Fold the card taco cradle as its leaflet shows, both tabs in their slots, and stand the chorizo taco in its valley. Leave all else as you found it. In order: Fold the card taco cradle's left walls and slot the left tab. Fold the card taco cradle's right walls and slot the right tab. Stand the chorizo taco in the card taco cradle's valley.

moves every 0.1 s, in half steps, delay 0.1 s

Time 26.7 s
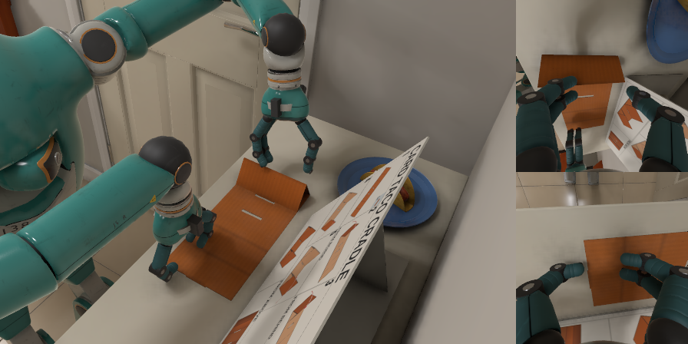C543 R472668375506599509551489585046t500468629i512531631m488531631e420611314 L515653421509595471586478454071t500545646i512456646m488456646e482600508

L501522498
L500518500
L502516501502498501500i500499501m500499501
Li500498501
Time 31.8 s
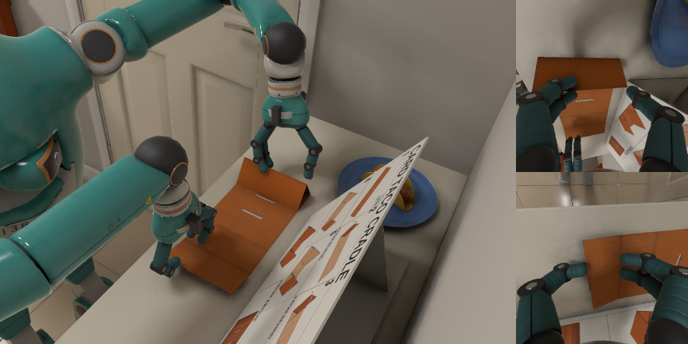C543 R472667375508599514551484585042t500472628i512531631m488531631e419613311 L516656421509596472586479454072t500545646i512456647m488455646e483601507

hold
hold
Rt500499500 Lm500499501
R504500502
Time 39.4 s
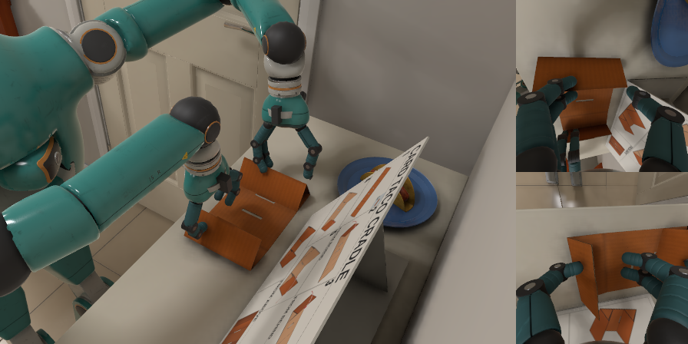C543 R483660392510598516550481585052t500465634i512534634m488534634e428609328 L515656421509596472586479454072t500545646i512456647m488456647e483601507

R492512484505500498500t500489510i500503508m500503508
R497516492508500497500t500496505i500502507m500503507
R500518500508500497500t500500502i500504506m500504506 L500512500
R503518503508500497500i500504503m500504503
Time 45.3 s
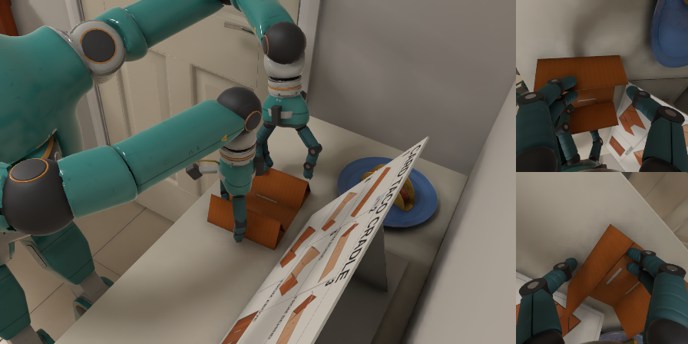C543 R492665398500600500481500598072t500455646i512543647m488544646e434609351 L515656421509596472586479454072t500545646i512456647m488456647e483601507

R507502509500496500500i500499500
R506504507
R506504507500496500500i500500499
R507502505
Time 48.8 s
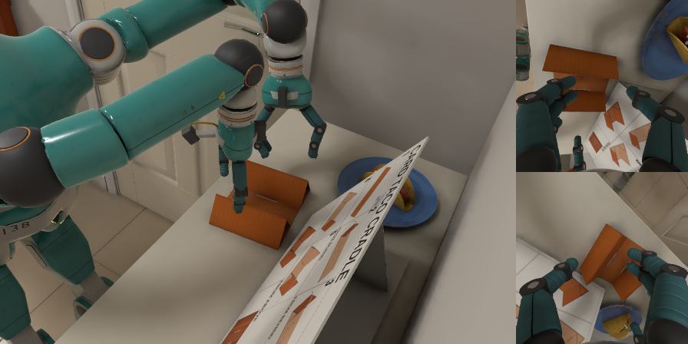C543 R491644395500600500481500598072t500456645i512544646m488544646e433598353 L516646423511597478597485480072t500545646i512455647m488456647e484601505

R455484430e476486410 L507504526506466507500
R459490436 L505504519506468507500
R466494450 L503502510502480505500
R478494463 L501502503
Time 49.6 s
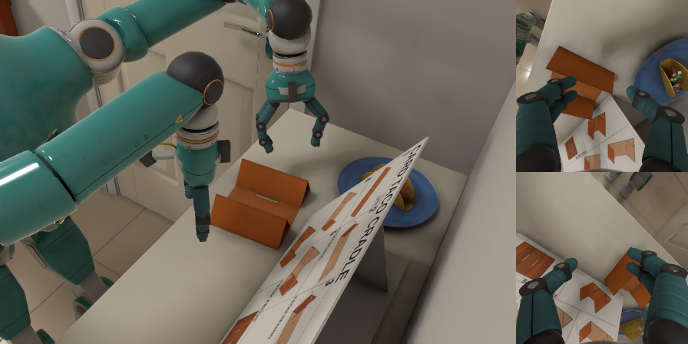C543 R479640377499600500481500598072t500455645i512544646m488544646e425596327 L517646429510598485599491504072t500545646i512456647m488456647e483600506

Lt500502500i500499500m500499500
Lt500509502i500491502m500491502
Lt500519502i500481502m500481502
Lt500522501i500479501m500479501
Lt500518499i500480498m500480498
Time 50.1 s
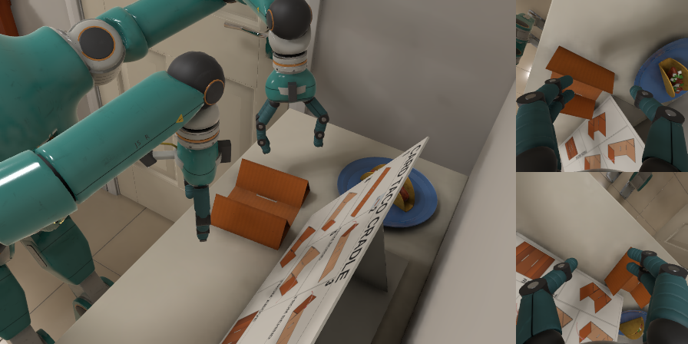C543 R479640377499600500481500598072t500455645i512544646m488544646e425596328 L517646428510598485599491504090t500554647i512447649m488447649e483600506

Lt500511499i500487498m500487498
Lt500508498
hold
Lt500502499
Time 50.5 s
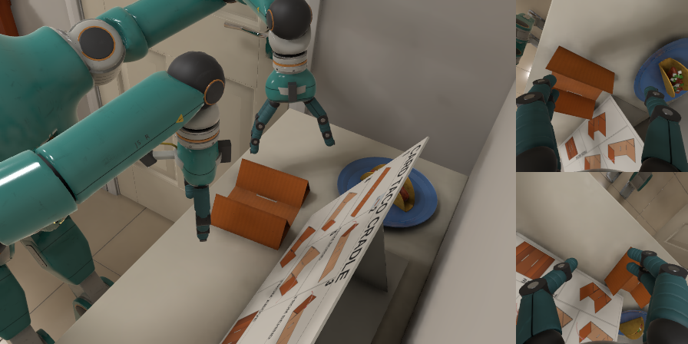C543 R479640377499600500481500598072t500455645i512544646m488544646e425596328 L517646428510598485599491504126t500573646i512426647m488427647e483600506

L509498499502494501500t500492500i500508500m500508500
L523494496503486503500t500488500i500512500m500512500
L542490493503480503500t500489499i500511499m500511499
L555486492501478503500t500491499i500510499m500510499
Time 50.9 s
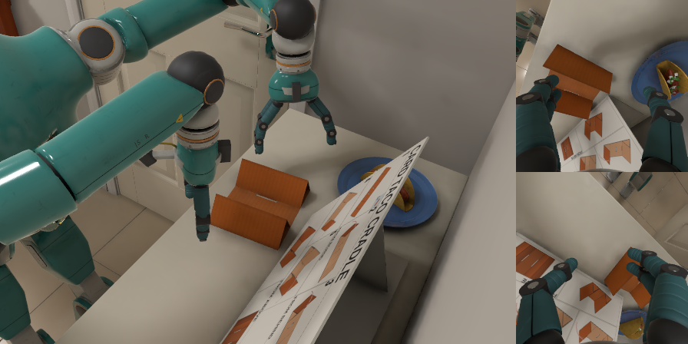C543 R479640377499600500481500598072t500455645i512544646m488544646e425596328 L520645428510599486599492509117t500568646i512434647m488434647e485602504

L566488492500478504500t500493500i500511500m500511500
L573492491502478505500t500494500i500512500m500512500
L575498490503478503500t500494500i500512500m500512500
L575502490503478503500t500494500i500512500m500512500
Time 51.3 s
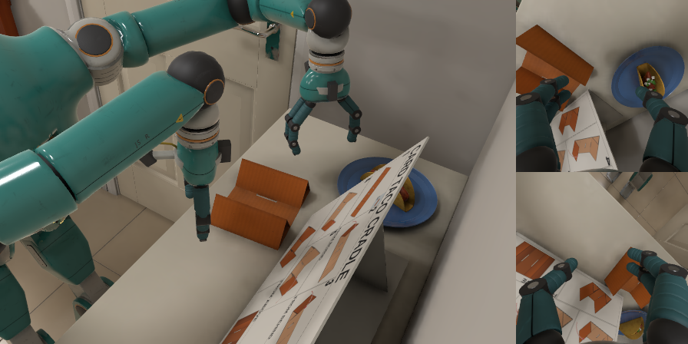C543 R479640377499600500481500598072t500455645i512544646m488544646e425596328 L534643426508599489597495526093t500558646i512447647m488447647e493607494

L575506491503478503500t500493500i500505500m500505500
L575508491502478501500t500492500i500505500m500505500
L577510490502478501500t500491500i500504500m500503500
L577510490501478503500t500499500i500501500m500501500
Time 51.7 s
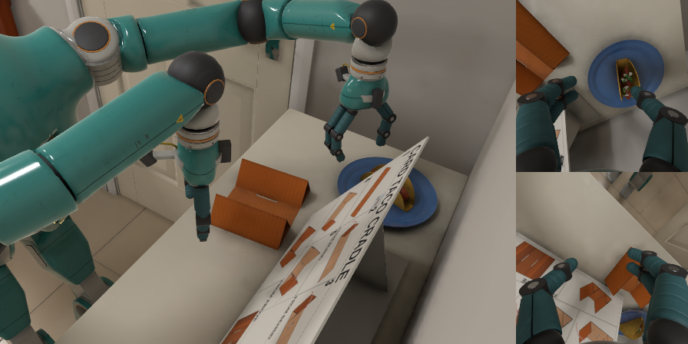C543 R479640377499600500481500598072t500455645i512544646m488544646e425596328 L550644424506599492591497541076t500550646i512457647m488457647e499611481

L568510491503478503500t500495500i500507500m500507500
L554508494504478502500t500499500i500501500m500501500
L540506497502478501500t500496500
L527504498501478503500t500493499i500504499m500504499
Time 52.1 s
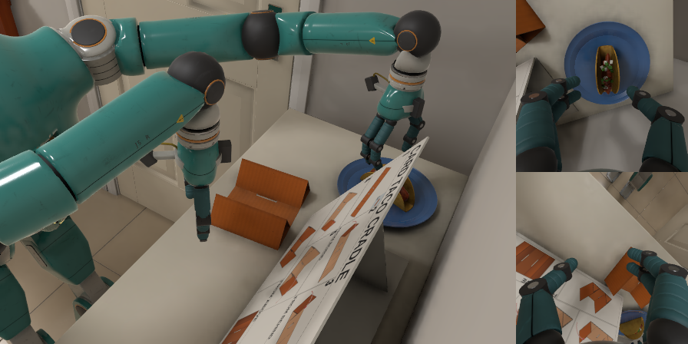C543 R479640377499600500481500598072t500455645i512544646m488544646e425596328 L565646422504600495583500556066t500544646i512462647m488461647e503610464

L513502499502482501500t500484498i500511499m500512499
Lt500499500i500499500m500499500
hold
hold
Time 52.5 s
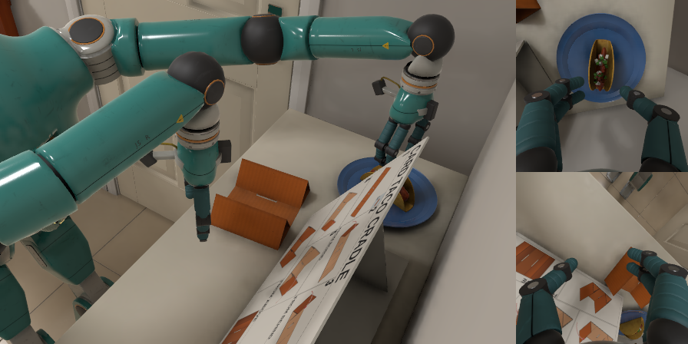C543 R479640377499600500481500598072t500455645i512544646m488544646e425596328 L568647422503600496575500566050t500534645i512467646m488467646e503608458

hold
L499512502t500498500i500501500m500502500
L498526506i500502500m500502500
L498536506
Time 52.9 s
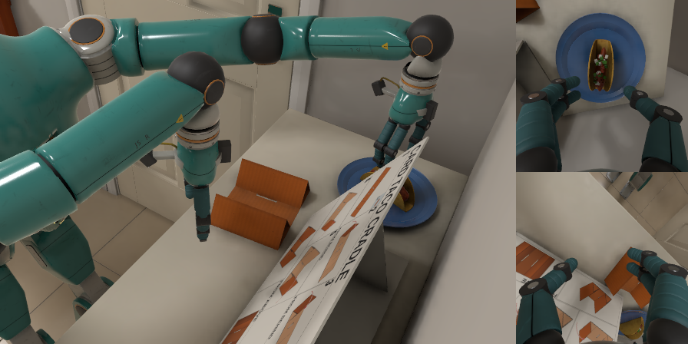C543 R479640377499600500481500598072t500455645i512544646m488544646e425596328 L568648422504600496575499566062t500540645i512461646m488461646e503609459

L500538506
L499536502499502502500
L500532500
L500524500
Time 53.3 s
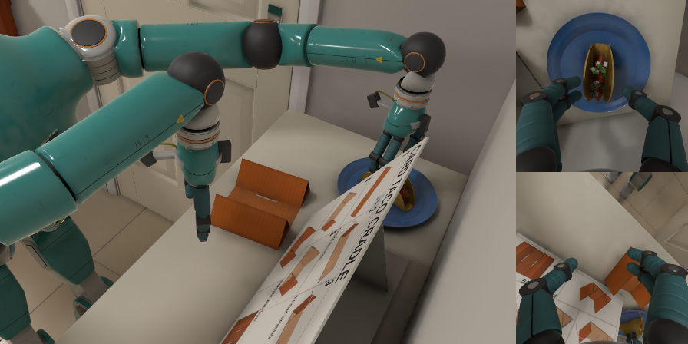C543 R479640377499600500481500598072t500455645i512544646m488544646e425596328 L568656423503600496576500565059t500538645i512463647m488462646e503613462

L500516500
hold
hold
Lt500496500i500504500m500504500
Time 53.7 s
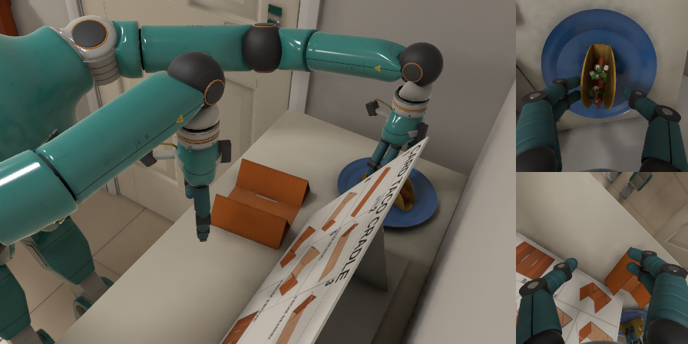C543 R479640377499600500481500598072t500455645i512544646m488544646e425596328 L568660423503600496576500565059t500538645i512463647m488462646e503615463

Lt500488500i500512500m500512500
Lt500488500i500512500m500512500
Lt500489500i500511500m500512500
Lt500497499i500502499m500502499
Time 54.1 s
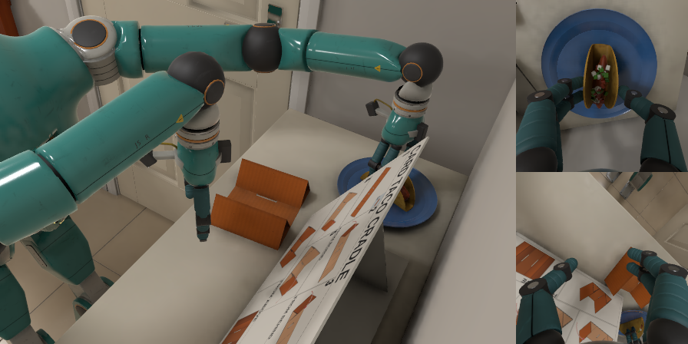C543 R479640377499600500481500598072t500455645i512544646m488544646e425596328 L568660423503600496576500565041t500529646i512471647m488471647e503615463

Lt500495498i500503499m500503499
L500502500t500491497i500505498m500505498
Lt500492498
Lt500491498i500507498m500507498
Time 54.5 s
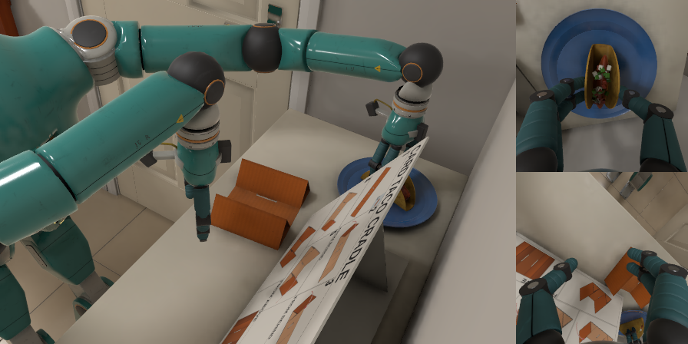C543 R479640377499600500481500598072t500455645i512544646m488544646e425596328 L568660423503600496576500565038t500528645i512472647m488472647e503615463

hold
Li500507499m500507499
L500496500
L500484500
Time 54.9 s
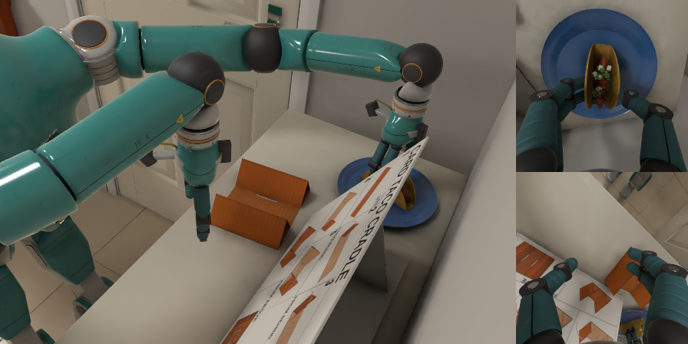C543 R479640377499600500481500598072t500455645i512544646m488544646e425596328 L568660423503600496576500565038t500527645i512472646m488472646e503615463

L500468500
L497448501500496500500
L489432500500494500500
L466430504500490500500
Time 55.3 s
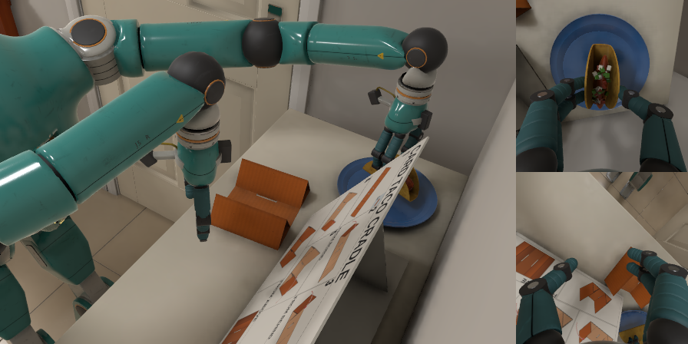C543 R479640377499600500481500598072t500455645i512544646m488544646e425596328 L568651423503600496575500566038t500527645i512472647m488472647e503612462

L444436505500488500500e487476559
L423454510500486500500e483472579
L406476507500486500500e475474589
L399492504499486502500
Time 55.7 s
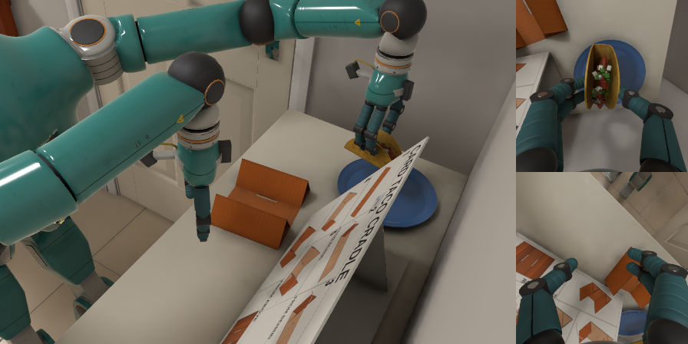C543 R479640377499600500481500598072t500455645i512544646m488544646e425596328 L554639424505600497568499573038t500527645i512473647m488472647e501606473

L399496498499486502500
L401500488501486503500
L404500476499486502500
L407502462499486502500
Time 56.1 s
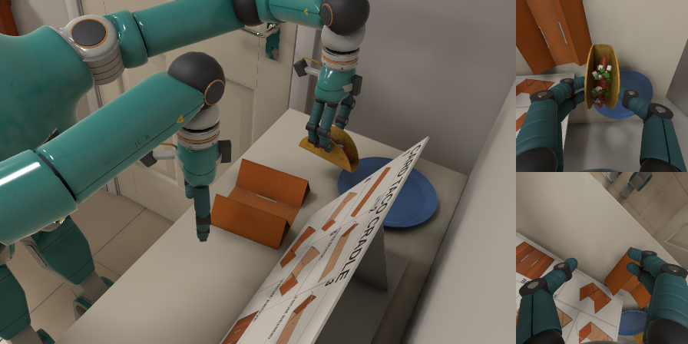C543 R479640377499600500481500598072t500455645i512544646m488544646e425596328 L532638423506600498560499580038t500527645i512472647m488472647e496603487

L411506453498486504500
L414510446498488504500
L422514447499488502500
L441524459499486502500
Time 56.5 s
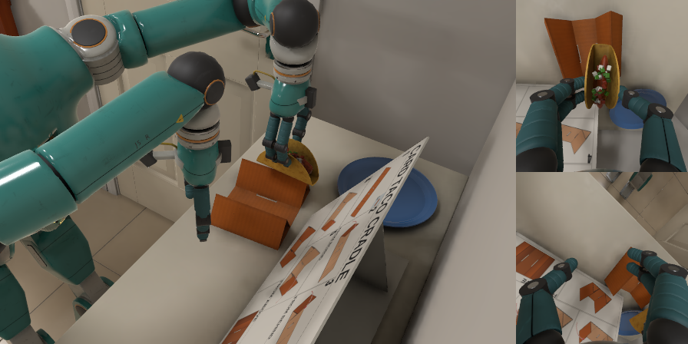C543 R479640377499600500481500598072t500455645i512544646m488544646e425596328 L513640413505600497552500586038t500527645i512472647m488472647e496603486

L463532474499486502500
L483530489
L495520496
L500510500
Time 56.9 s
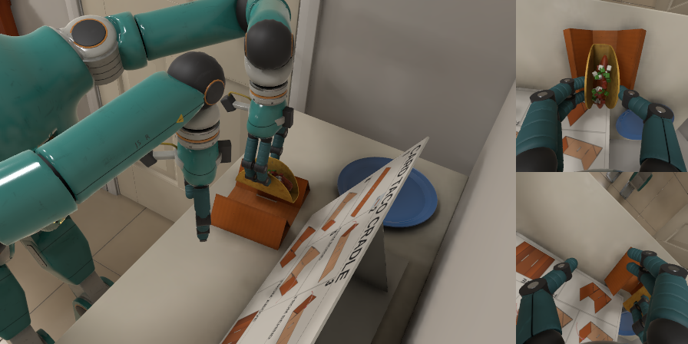C543 R479640377499600500481500598072t500455645i512544646m488544646e425596328 L506646408505600498545500589038t500527645i512472647m488472647e498605482

hold
hold
hold
L498486504500498500500
L492478510500496500500
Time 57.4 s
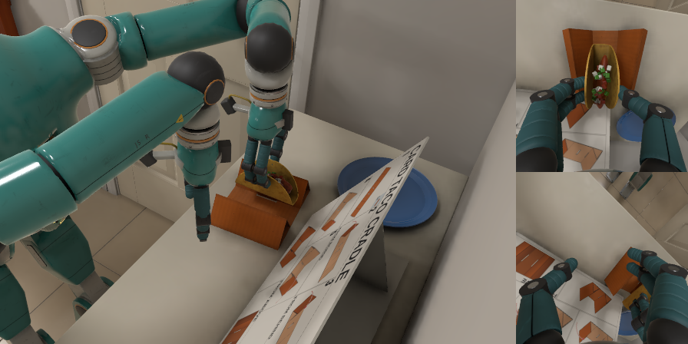C543 R479640377499600500481500598072t500455645i512544646m488544646e425596328 L506647408505600497545500589038t500527645i512472647m488472647e498606482

L485492516500496500500
L481510520500496500500
L488514514
L493510506502498501500
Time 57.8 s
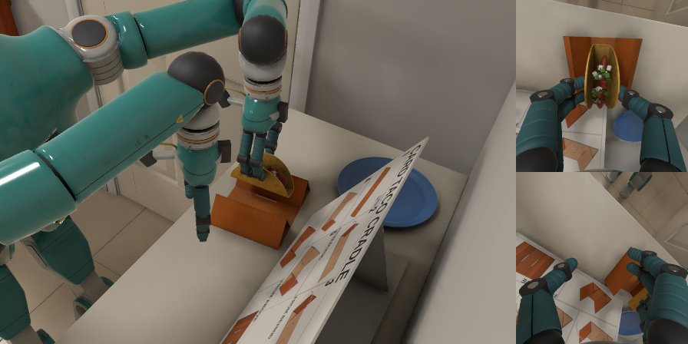C543 R479640377499600500481500598072t500455645i512544646m488544646e425596328 L503645411505600498542500591038t500527645i512472647m488472647e496605486

L499506502502498501500
L500502500
hold
hold
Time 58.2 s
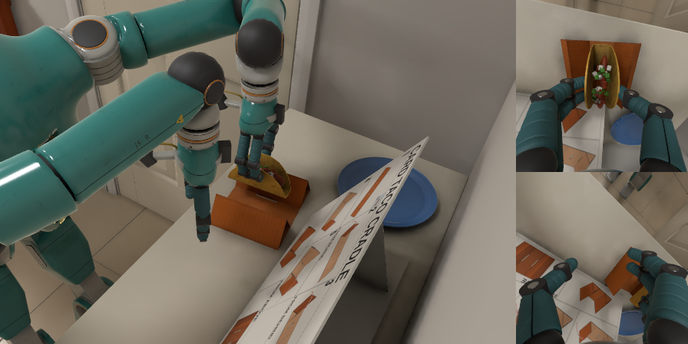C543 R479640377499600500481500598072t500455645i512544646m488544646e425596328 L502647412505600498541500591038t500527645i512472647m488472647e496605486

L503512499
L508528497498498499500
L510538497
L508542497
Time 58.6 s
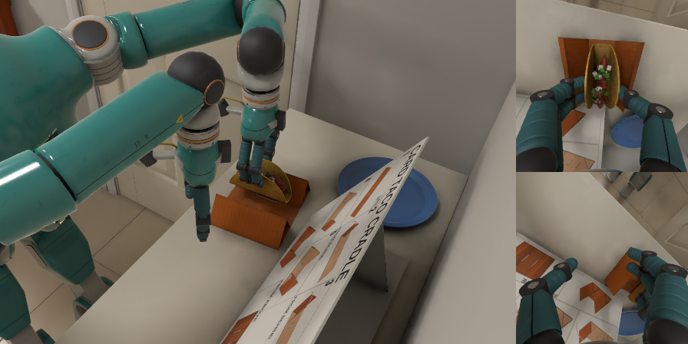C543 R479640377499600500481500598072t500455645i512544646m488544646e425596328 L503651412505600498540500591038t500527645i512472647m488472647e496606487

L505540498e500510504
L503532499e499502502
L500522500
L500514500
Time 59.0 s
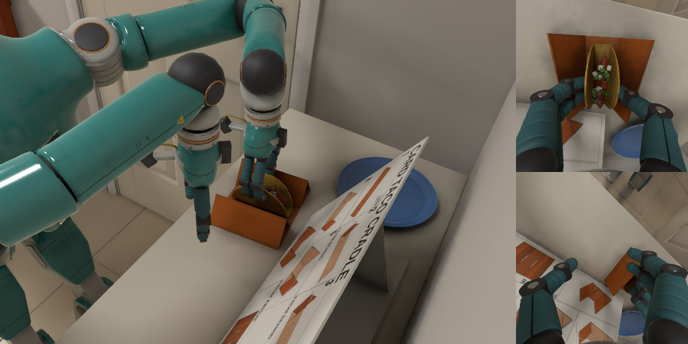C543 R479640377499600500481500598072t500455645i512544646m488544646e426596328 L504659411505600498540500591038t500527645i512472647m488472647e496608487

L500512500
R500502500 L500506500
L500504500
hold
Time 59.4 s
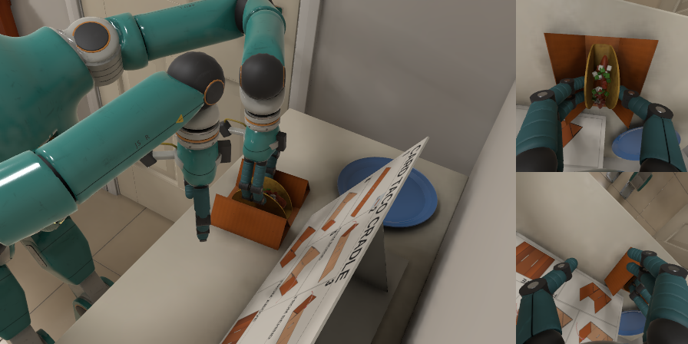C543 R479640377499600500481500598072t500455645i512544646m488544646e425596328 L504661411505600497541500591038t500527645i512473647m488472647e496609488

hold
L500500500
hold
hold
hold
L500500500
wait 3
Lt500495499i500505499m500505499
Lt500499500i500502500m500502500
Lt500501500i500499500m500499500
Lt500502500i500497500m500497500
Lt500503500i500496500m500496500
